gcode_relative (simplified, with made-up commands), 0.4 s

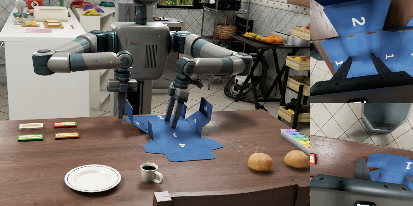R 485 -196 25, 1 -5 -100, 2 100 -5, 0. L 578 14 17, 0 -21 -98, 100 -2 0, 76. Base. Camera 2174 -563 672, -90 28 -32, 28 96 5

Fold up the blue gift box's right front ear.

T1 G91 G1 X0.8 Y13.1 Z-1.1 A-0.4 B0.4 C0.1 S0.0
